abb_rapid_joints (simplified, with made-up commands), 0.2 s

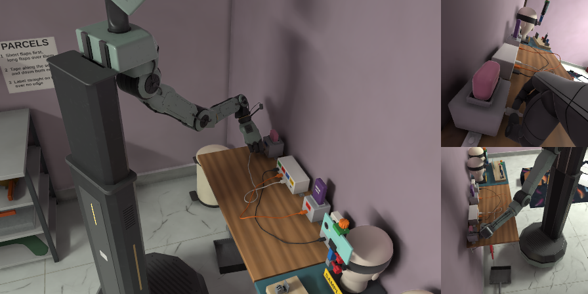R joints -6 38 44 -39 -99 142, 681 -95 20, 24 -23 -94, -64 -77 3, 2, tips 22 39 129, 25 67 131, 8 54 76, -13 51 67. Torso joints 672. Base. Camera -644 -1002 1244, 60 53 -60, 67 -74 2
MoveAbsJ [-6.0,38.3,43.5,-39.2,-98.7,142.0], v10, fine, tool0;
g_MoveTo 1.9;
Set_thumb [22.1,39.4,128.7];
Set_index [25.2,67.1,131.4];
Set_middle [8.1,53.8,75.8];
Set_ring [-13.4,51.2,67.4];
Set_torso [672.3];
Set_base [0.0,0.0,0.0];

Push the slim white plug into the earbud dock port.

MoveAbsJ [-5.6,39.5,41.3,-39.1,-97.7,142.4], v50, fine, tool0;
g_MoveTo 0.0;
Set_thumb [25.3,58.9,119.3];
Set_index [28.4,47.9,118.3];
Set_middle [8.1,53.3,76.2];
Set_ring [-13.4,51.6,67.3];
